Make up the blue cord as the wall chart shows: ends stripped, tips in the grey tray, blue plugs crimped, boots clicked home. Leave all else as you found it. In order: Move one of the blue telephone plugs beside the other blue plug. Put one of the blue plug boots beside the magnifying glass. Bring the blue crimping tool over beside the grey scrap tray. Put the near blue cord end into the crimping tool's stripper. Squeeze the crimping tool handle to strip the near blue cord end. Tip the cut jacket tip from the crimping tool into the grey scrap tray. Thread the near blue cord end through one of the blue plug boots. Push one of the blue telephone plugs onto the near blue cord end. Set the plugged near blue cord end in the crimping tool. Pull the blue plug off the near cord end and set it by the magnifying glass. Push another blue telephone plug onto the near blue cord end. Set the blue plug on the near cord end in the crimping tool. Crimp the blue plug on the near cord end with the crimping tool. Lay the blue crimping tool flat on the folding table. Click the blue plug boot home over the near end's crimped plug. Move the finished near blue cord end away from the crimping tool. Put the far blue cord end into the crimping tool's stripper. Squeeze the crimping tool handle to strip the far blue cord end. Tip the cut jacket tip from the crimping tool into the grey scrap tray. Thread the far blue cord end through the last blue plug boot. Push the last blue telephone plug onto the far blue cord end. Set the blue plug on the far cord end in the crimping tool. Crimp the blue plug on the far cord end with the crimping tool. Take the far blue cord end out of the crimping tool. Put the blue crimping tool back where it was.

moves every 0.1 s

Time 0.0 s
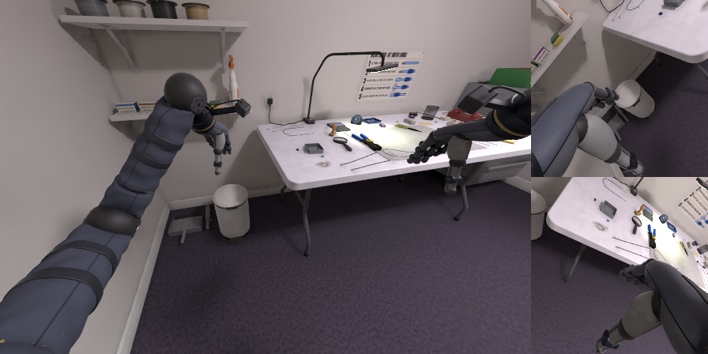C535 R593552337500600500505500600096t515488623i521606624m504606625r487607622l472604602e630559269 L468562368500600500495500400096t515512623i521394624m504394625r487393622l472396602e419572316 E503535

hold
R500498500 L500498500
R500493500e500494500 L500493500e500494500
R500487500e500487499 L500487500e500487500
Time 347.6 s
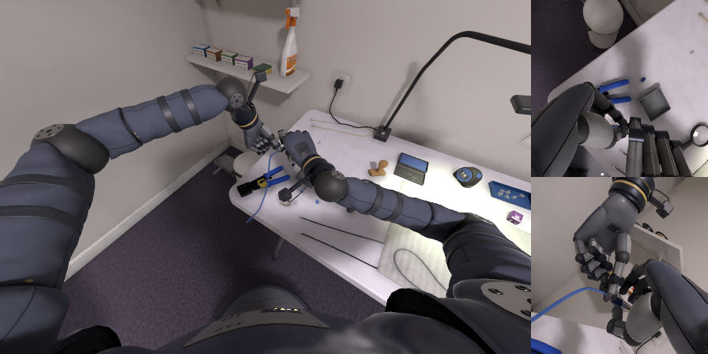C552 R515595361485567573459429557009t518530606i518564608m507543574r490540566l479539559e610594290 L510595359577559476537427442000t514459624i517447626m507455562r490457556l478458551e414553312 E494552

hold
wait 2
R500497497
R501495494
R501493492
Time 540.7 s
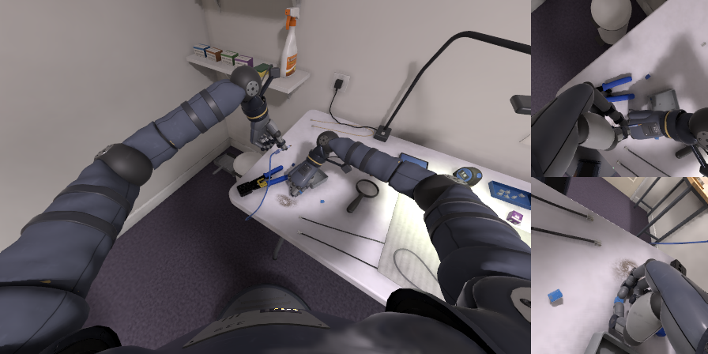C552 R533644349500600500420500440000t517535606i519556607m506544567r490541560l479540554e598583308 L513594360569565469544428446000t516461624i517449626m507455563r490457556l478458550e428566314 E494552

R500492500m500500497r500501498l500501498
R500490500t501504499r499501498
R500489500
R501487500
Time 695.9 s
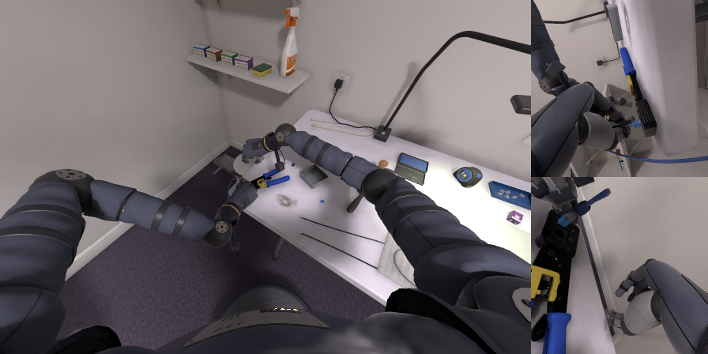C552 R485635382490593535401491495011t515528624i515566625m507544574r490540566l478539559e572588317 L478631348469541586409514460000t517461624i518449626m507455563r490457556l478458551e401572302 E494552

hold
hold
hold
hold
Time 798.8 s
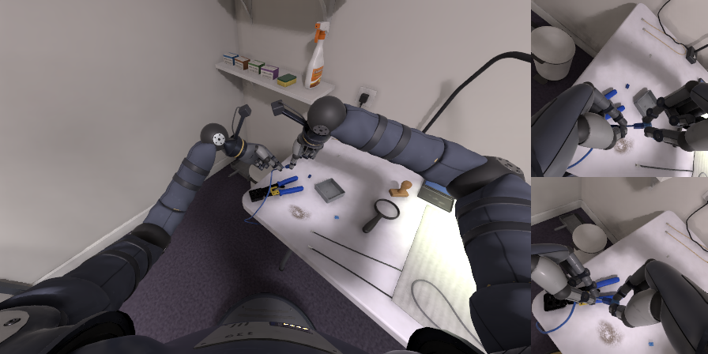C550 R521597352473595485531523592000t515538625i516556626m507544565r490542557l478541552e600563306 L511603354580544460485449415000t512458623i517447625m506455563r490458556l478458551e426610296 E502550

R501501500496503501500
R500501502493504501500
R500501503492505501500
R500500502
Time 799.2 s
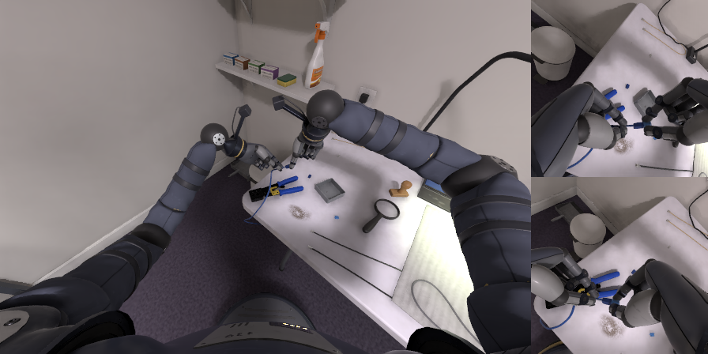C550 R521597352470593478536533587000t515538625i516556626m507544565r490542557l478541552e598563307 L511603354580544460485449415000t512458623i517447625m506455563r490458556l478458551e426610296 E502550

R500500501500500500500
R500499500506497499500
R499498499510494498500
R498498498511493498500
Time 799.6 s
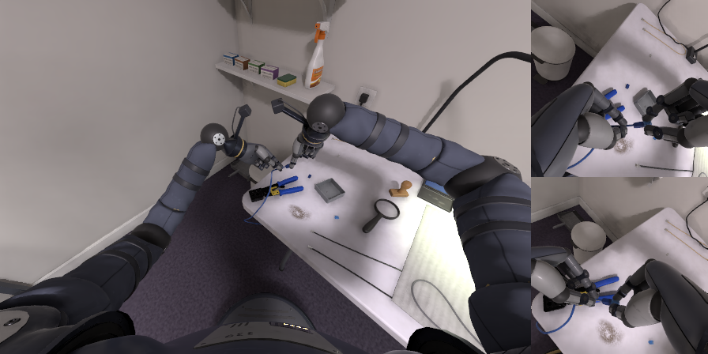C550 R521597352473595485531523592000t515538625i516556626m507544565r490542557l478541552e599563306 L511603354580544460485449415000t512458623i517447625m506455563r490458556l478458551e426610296 E502550

R498498498509494499500
R499499498503498499500
R500500499498502500500
R499500500492505502500
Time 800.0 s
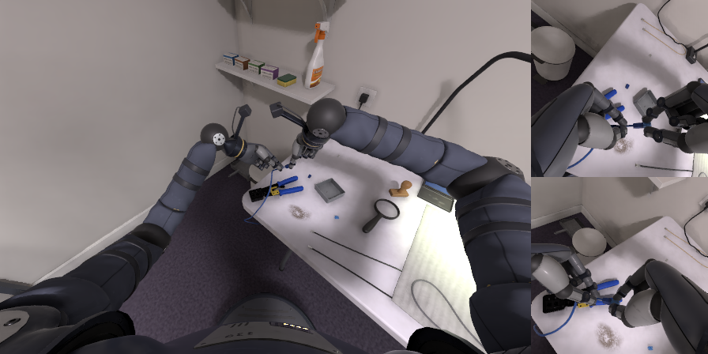C550 R521597352474596487530521593000t516538625i516556626m507544565r490542557l478541552e600563306 L511603354580544460485449415000t512458623i517447625m506455563r490458556l478458551e426610296 E502550

R500501500488507503500
R501502500489507502500
R501502500492505501500
R501501500499501500500
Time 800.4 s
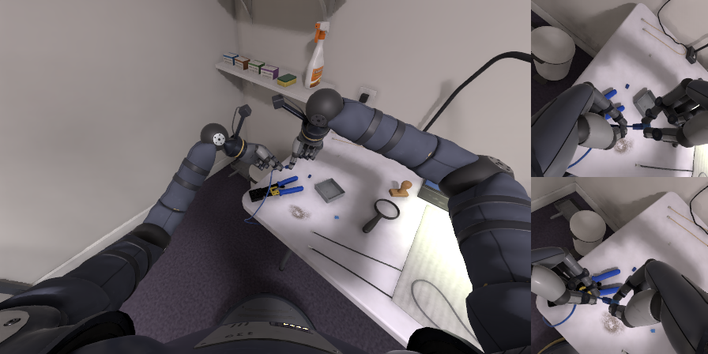C550 R521597351470592476537534586000t516538625i516556626m507544565r490542557l478541552e598563307 L511603354580544460485449415000t512458623i517447625m506455563r490458556l478458551e426610296 E502550

R501501500505497499500
R501500499509494498500
R500500499511493498500
R500500500508494499500
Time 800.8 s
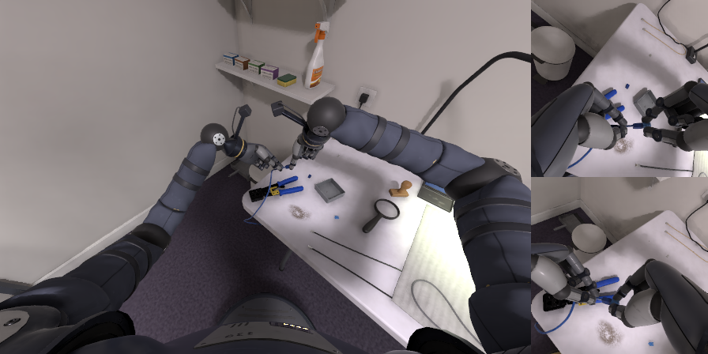C550 R521598352474595487530522593000t516538625i516556626m507544565r490542557l478541552e600564306 L511603354580544460485449415000t512458623i517447625m506455563r490458556l478458551e426610296 E502550

R500500501504497499500
R500500502499501500500
R499499502495504501500e497496503
R499499501493504501500
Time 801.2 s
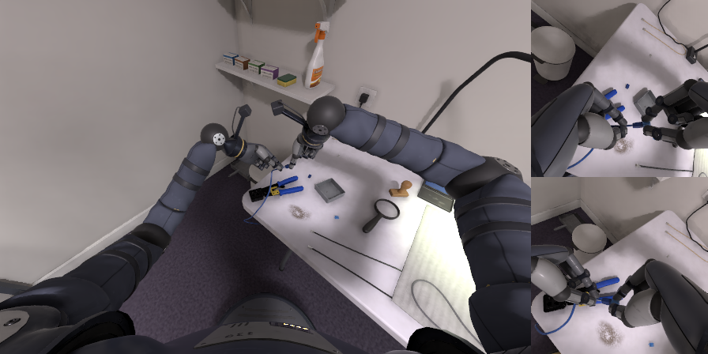C550 R521597352473595484532525591000t516538625i516556626m507544565r490542557l478541552e600563306 L511603354580544460485449415000t512458623i517447625m506455563r490458556l478458551e426610296 E502550

R499499500494504501500
R500499500498501501500
R500500499502499500500
hold
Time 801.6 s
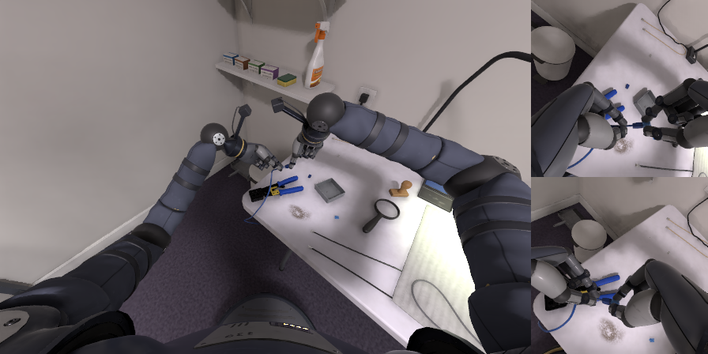C550 R521597352472594483533527591000t516538625i516556626m507544565r490542557l478541552e599563307 L511603354580544460485449415000t512458623i517447625m506455563r490458556l478458551e426610296 E502550

hold
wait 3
Rt501514496i502488496
Rt502518494i503484494m500501499
Rm500501498r500501499l500501499
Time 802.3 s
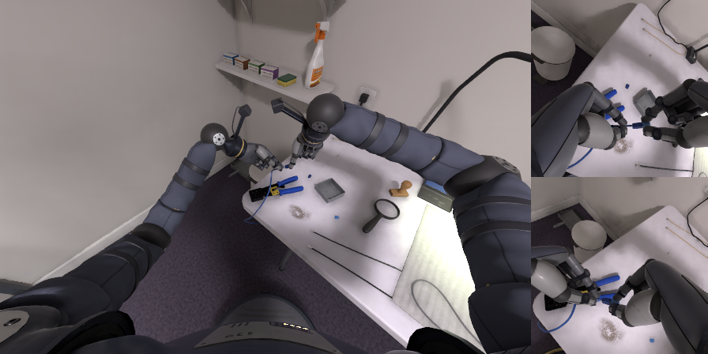C550 R521597352472594483533526591000t516539625i516556626m507544565r490542557l478541552e599563307 L511603354580544460485449415000t512458623i517447625m506455563r490458556l478458551e426610296 E502550

hold
hold
R499501500
R498501500
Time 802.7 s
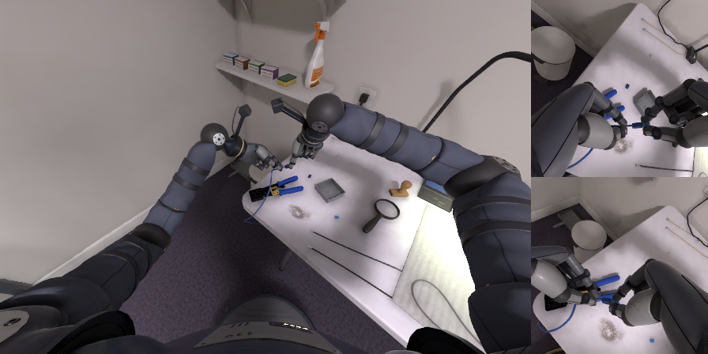C550 R521597352472594483533526591000t516539625i517556626m507545563r490543556l478542551e599563307 L511603354580544460485449415000t512458623i517447625m506455563r490458556l478458551e426610296 E502550

R498501500
hold
hold
R499501500
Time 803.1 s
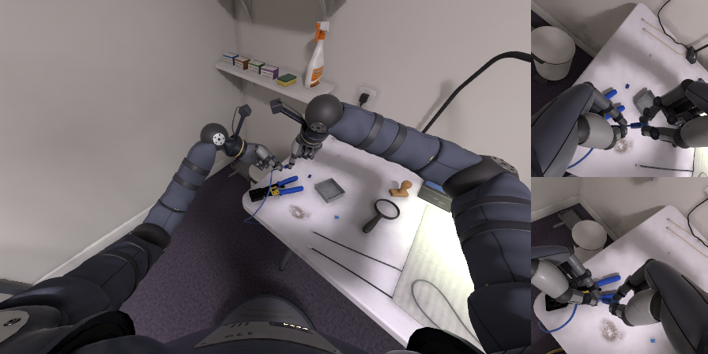C550 R520598352472594483533526591000t516539625i517556626m507545563r490543556l478542551e599563307 L511603354580544460485449415000t512458623i517447625m506455563r490458556l478458551e426610296 E502550

R498501500
hold
hold
hold
R499501500
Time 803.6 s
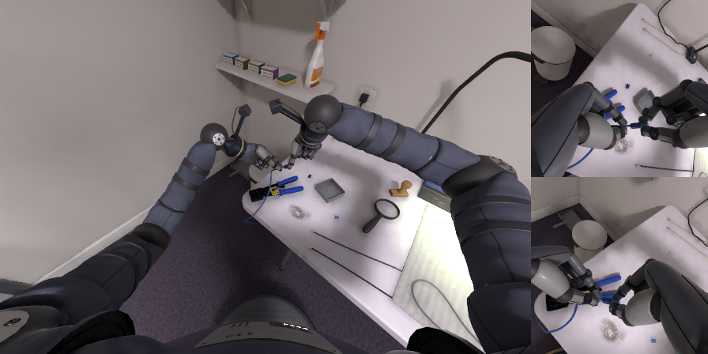C550 R520598352472594483533526591000t515539625i517556626m507545563r490543556l478542551e598563307 L511603354580544460485449415000t512458623i517447625m506455563r490458556l478458551e426610296 E502550

R498501501
hold
R499501500
hold
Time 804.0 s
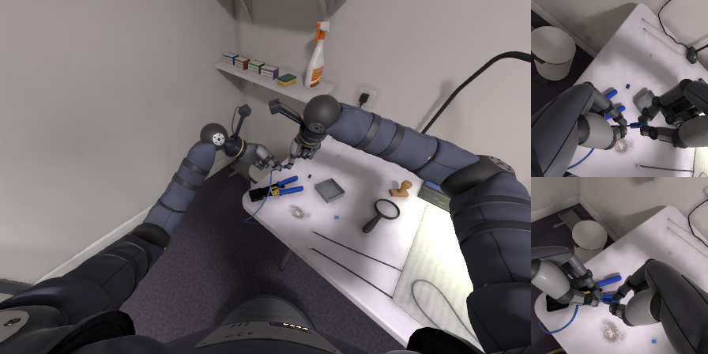C550 R520598352472594483533526591000t515539625i517556626m507545563r490543556l478542551e598563307 L511603354580544460485449415000t512458623i517447625m506455563r490458556l478458551e426610296 E502550

hold
R500500500
R501499499
R502499499
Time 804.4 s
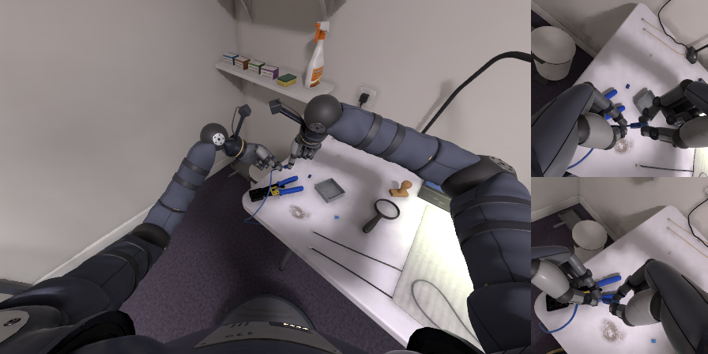C550 R520598352472594483533526591000t515539625i517556626m507545563r490543556l478542551e598563307 L511603354580544460485449415000t512458623i517447625m506455563r490458556l478458551e426610296 E502550

R502499500
hold
hold
hold
Rt504524490i504477490
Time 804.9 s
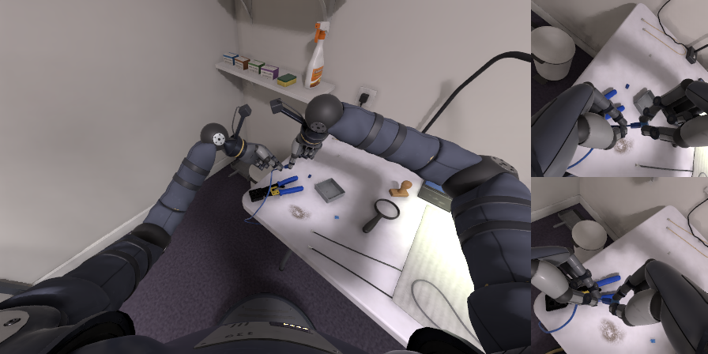C550 R520597352472594483533526591000t515539625i517556626m507545563r490543556l478542551e599563307 L511603354580544460485449415000t512458623i517447625m506455563r490458556l478458551e427610296 E502550

Rt504526488i504475488
Ri505475488
hold
hold
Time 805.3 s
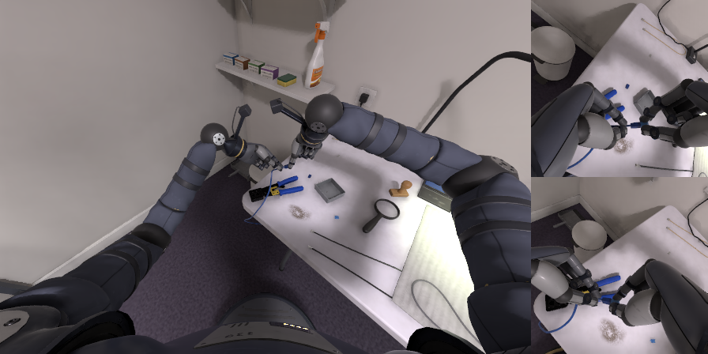C550 R520597352472594483533526591000t516540624i516556626m507545563r490543556l478542551e599563307 L511603354580544460485449415000t512458623i517447625m506455563r490458556l478458551e427610296 E502550

Ri505474488 Lt505485494i503516493m500500501r500499500
Lt504495498i501506497m500502503r500500503l500500502
Lt502506500i498495499m500501509r500502508l501503505
Lt501510501i496491500m500499508r500501506l500502504
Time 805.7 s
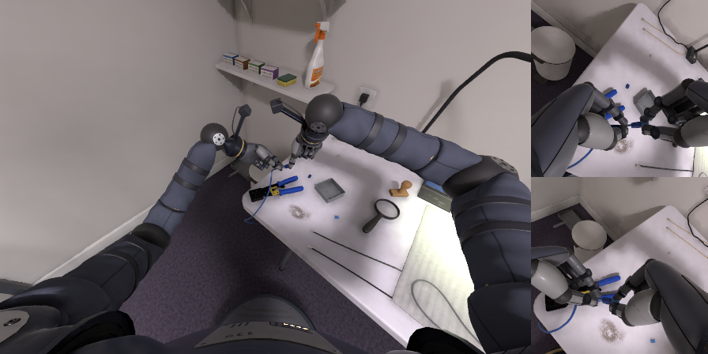C550 R520597352472594483533526591000t516540624i516556626m507545563r490543556l478542551e599563307 L511603354580544460485449415000t514460623i518446625m506457567r490459560l478459554e426610296 E502550

Lt501511501i497490501m500499507
Lt500506501i498494501m500501503r500500502l500500502
Lt500502500i499498500m500500501r500500502
Lm500500501r500500502
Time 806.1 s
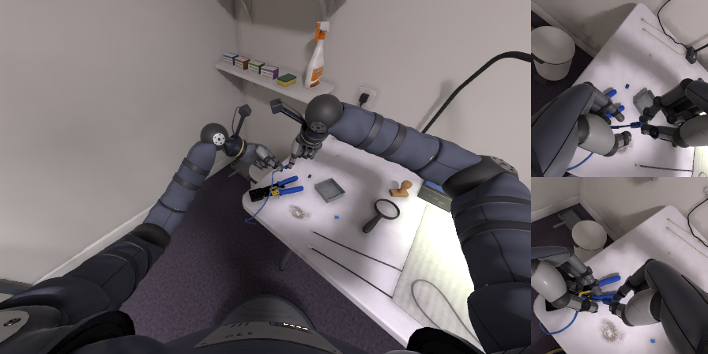C550 R520598352472594483533526591000t516540624i516556626m507545563r490543556l478542551e599563307 L511603354580544460485449415008t515469624i515437625m506456574r490459564l478461557e426610296 E502550

Lr500500502l501500502
hold
Lr500501501
Ll500500501
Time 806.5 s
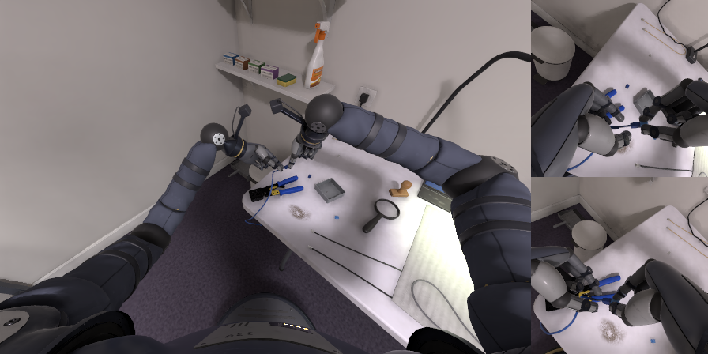C550 R520598352472594483533526591000t516540624i516556626m507545563r490543556l478542551e599563307 L511603354580544460485449415007t515469624i515437625m506456575r490459566l479461559e426610296 E502550

hold
hold
hold
hold
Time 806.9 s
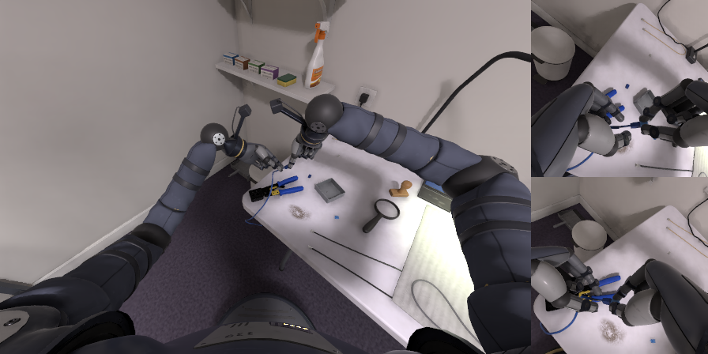C550 R520598352472594483533526591000t516540624i516556626m507545563r490543556l478542551e599563307 L511603354580544460485449415007t515469624i515437625m506456575r490460566l479461560e426610296 E502550

L502499499503500499500
L503498499506501497500
L504498499506502495500
L504497499506502495500
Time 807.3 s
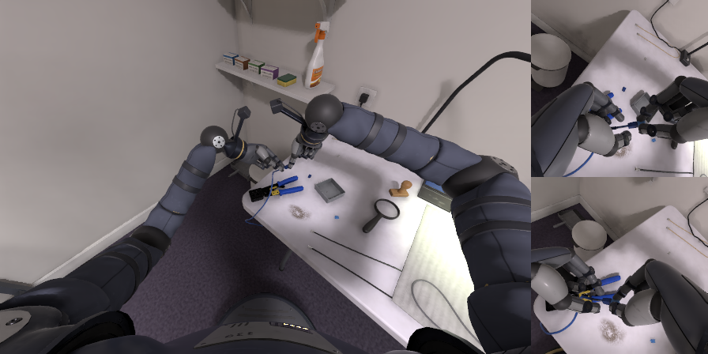C550 R520598352472594483533526591000t516540624i516556626m507545563r490543556l478542551e599563307 L512602354581544461483454413007t515469624i515437625m506456575r490460566l479461560e426612294 E502550

L504497499507501495500
L504498499507501495500
L504498498506501495500
Rt502524489i505473487 L504498498505501496500
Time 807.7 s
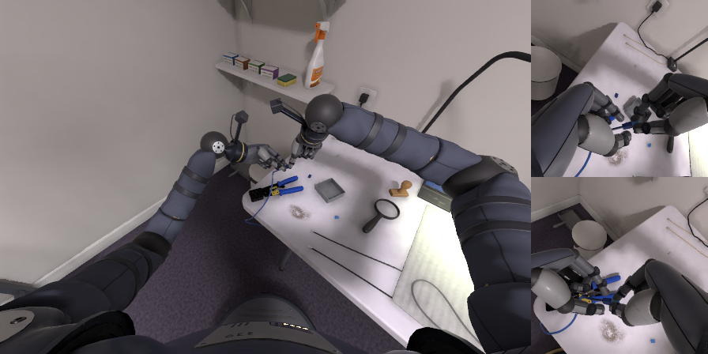C550 R520598352472594483533526591000t516540624i516556626m507545563r490543556l478542551e599563307 L514601353584541464477466409007t515469624i515437625m506456575r490460566l479461560e427614292 E502550

L502499499503501498500
L501499500
hold
hold
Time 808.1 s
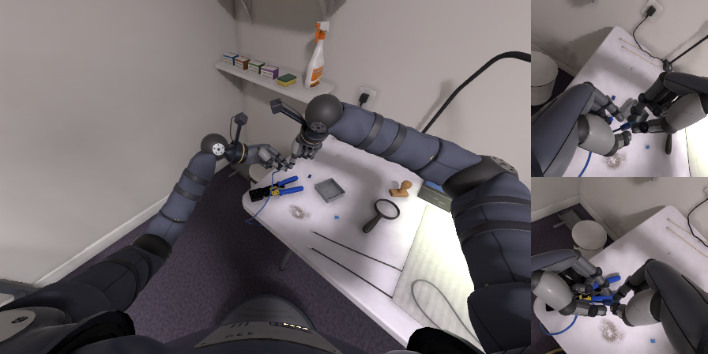C550 R520598352472594483533526591000t514541624i517556626m507545563r490543556l478542551e599563307 L515601353584541464476469408007t515469624i515437625m506456575r490460566l479461560e427615291 E502550

hold
Rt506524489
hold
hold
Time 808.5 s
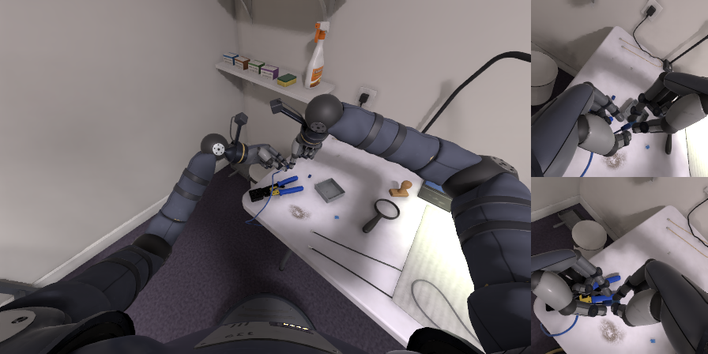C550 R520598352472594483533526591000t513541624i517556626m507545563r490543556l478542551e599563307 L515601353584541464476469408007t515469624i515437625m506456575r490460566l479461560e427615291 E502550

hold
L500500499t500497500i500504500
L500499498t500496500
Rt507524489 Lt500496500i501505500
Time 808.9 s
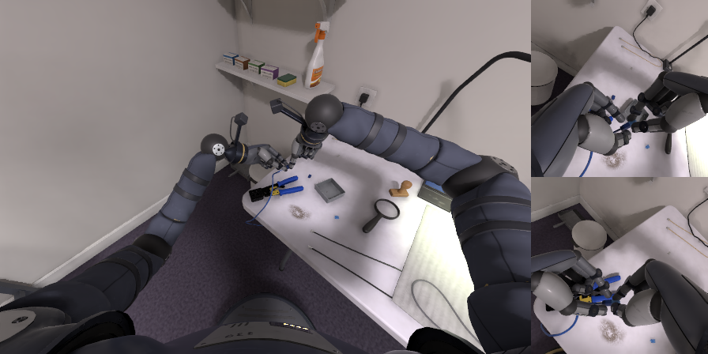C550 R520598352472594483533526591000t513541624i517556626m507545563r490543556l478542551e599563307 L515601353584541464476469408004t515467624i516440625m506456575r490460566l479461560e427615291 E502550

Lt500496500i501505500
Lt500496500i501505500
Lt500496500
Lt500499500i500502500
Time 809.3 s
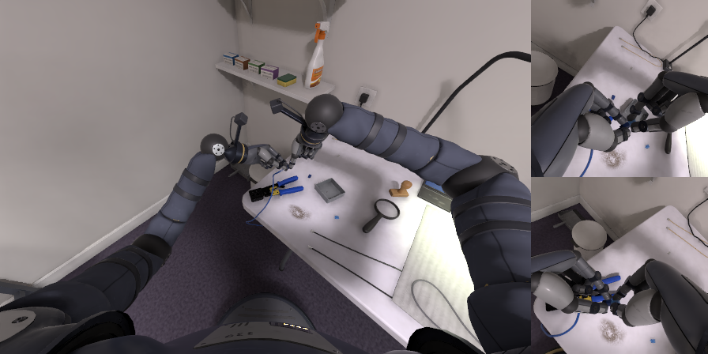C550 R520598352472594483533526591000t514541624i517556626m507545563r490543556l478542551e599563307 L515600353584541464476469408000t515463625i516444626m506456575r490460566l479461560e427615291 E502550

Lt500496499i500506498m500500499r500500499l500500499
Lt501492497i502510496m500500497r500500497l500500498
Lt501489496i502513495l501500497
Rt508524489 Li502511496m500500497r500500497
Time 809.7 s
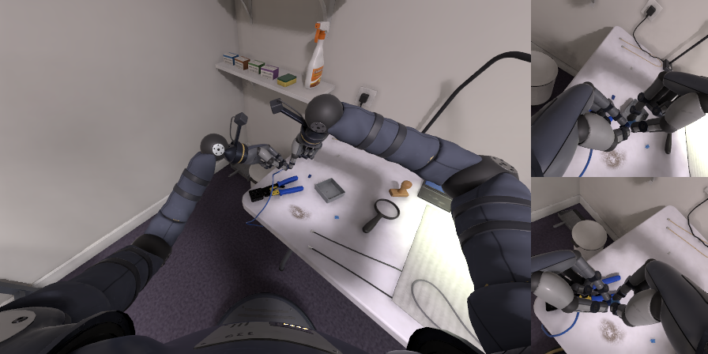C550 R520598352472594483533526591000t514540624i517556626m507545563r490543556l478542551e599563307 L515600353584541464476469408000t515462624i516445625m506456572r490460564l479461558e427615291 E502550

Lm500500497r500500497l501499497
Lm500500497r500500497
Lt501491497m500500497r500500497l500500498
R500500500 Lt501492497m500500497r500500497l500500498
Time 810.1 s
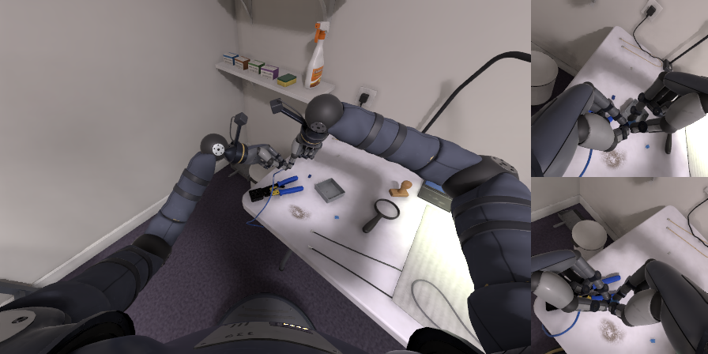C550 R520597352472594483533526591000t517540624i517555626m507545563r490543556l478542551e599563307 L515601353584541464476469408000t515461624i516444626m506456568r490460560l479460554e427615291 E502550

Rt504525489 L500500499
Lm500500497r500499498l500499498
hold
Lm500500497r500499498
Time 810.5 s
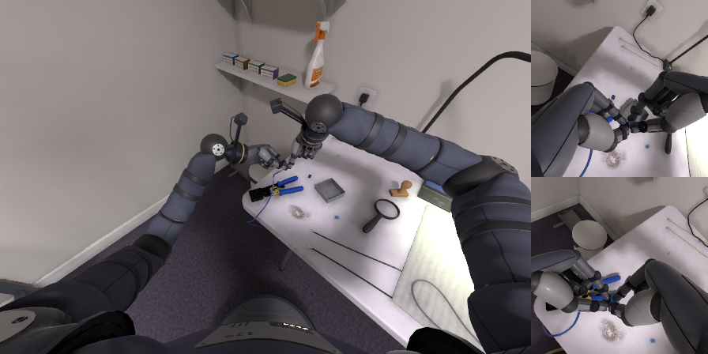C550 R520597352472594483533526591000t517540624i517555626m507545563r490543556l478542551e599563307 L515601353584541464476469408000t515461623i516444626m506456565r490459558l479459552e427615291 E502550

hold
Li502512495m500499498r499499499l500499499
hold
hold
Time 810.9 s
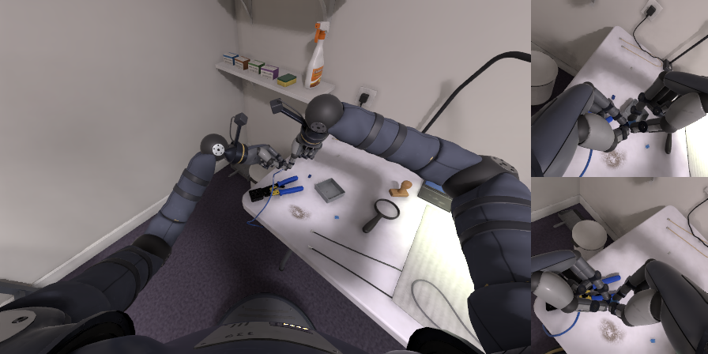C550 R520597352472594483533526591000t517540624i517555626m507545563r490543556l478542551e599563307 L515601353584541464476469408000t515461623i517444625m506455563r490459556l478458551e427615291 E502550

Lr500498499
Lt502487495i503518493m500500501
Rt503525489 Lt502484494i503520491
Li502521491
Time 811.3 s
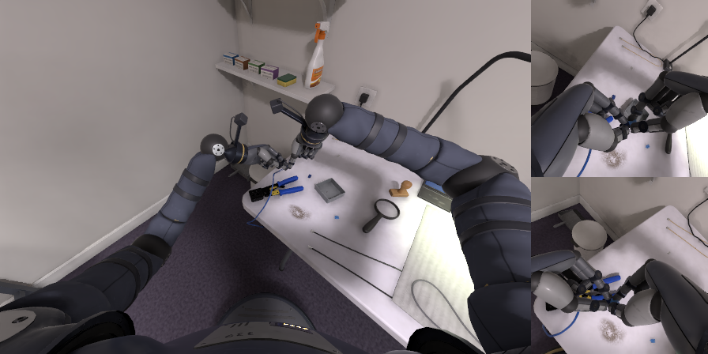C550 R520597352472594483533526591000t517539625i517555626m507545563r490543556l478542551e599563307 L515601353584541464476469408000t515460623i519445626m506455563r490457556l478458551e427615291 E502550

Lt502485494
Li501520491m500500499
hold
Rt502517494i503483493
